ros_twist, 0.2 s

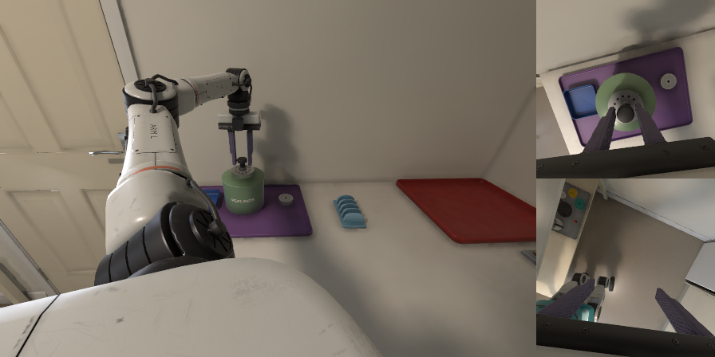R 372 -334 401, 0 0 -100, 0 -100 0, 128. L 204 766 186, 0 0 -100, 94 -34 0, 42. Base. Head 73 30. Camera 96 87 514, 25 83 -50, 96 -28 0

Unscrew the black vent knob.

right_twist: {linear: {x: 0.000, y: 0.000, z: 0.000}, angular: {x: 0.00, y: 0.00, z: 0.00}}
right_gripper: {position: 0.128}
left_twist: {linear: {x: 0.000, y: 0.000, z: 0.000}, angular: {x: 0.00, y: 0.00, z: 0.00}}
left_gripper: {position: 0.024}
cmd_vel: {linear: {x: 0.000, y: 0.000}, angular: {z: 0.00}}
head: {pan: 0.00, tilt: 0.00}
